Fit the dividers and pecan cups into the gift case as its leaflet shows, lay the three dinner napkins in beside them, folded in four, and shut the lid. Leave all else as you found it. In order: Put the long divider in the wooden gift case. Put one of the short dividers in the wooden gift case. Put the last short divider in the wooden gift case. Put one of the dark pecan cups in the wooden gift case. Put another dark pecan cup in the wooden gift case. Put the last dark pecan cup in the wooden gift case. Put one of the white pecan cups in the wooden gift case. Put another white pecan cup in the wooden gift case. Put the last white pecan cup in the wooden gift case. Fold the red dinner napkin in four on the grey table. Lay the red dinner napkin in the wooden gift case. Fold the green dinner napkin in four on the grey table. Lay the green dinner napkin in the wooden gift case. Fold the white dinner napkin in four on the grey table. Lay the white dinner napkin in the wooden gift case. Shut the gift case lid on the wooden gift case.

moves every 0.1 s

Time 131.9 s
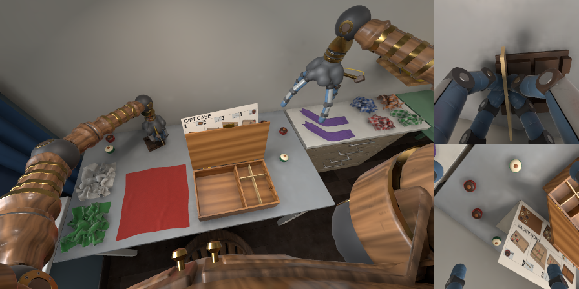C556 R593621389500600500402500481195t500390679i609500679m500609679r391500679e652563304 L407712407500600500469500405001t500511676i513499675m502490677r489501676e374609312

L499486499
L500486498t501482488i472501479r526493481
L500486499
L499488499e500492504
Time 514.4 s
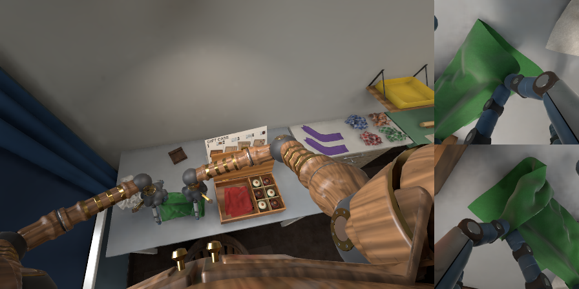C556 R466749327499600500401499489000t500491679i616500677m500510679r384500677e562636337 L414749321502600499401502489000t500510678i615500677m497491680r385500677e350632251

R499510511500501501500 L498509513501501499500
R499510511500501501500 L498509513
R500510510500501501500 L497510512501501500500
R500510509500501501500 L498511511501502500500
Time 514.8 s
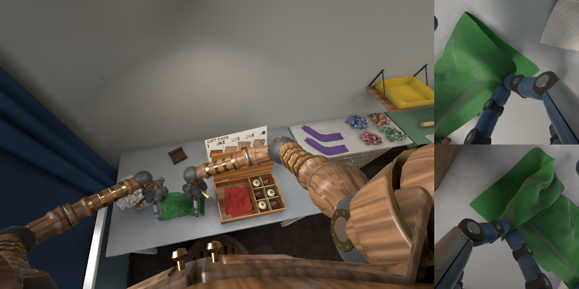C556 R465754332497600499400497491000t500491679i616500677m500510679r384500677e561637336 L413754326503600500401503490000t500510678i615500677m497491680r385500677e353633255

R499511509501501501500 L498511511501502499500
R499511509501502502500 L497511511
R499512508 L497511511500501499500
R500512508500501501500 L498512509500501499500
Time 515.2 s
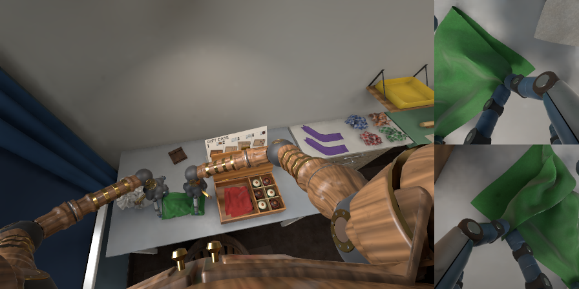C556 R464760335496600499400496493000t500491679i616500677m500510679r384500677e559639334 L412759331505600500400505493000t500510678i615500677m497491680r385500677e355635259

R500511507500501501500 L499511509501501499500
R500510506500501501500 L499510508501501499500
R500508505501501502500e496501499 L498508506
R500506504 L499506505
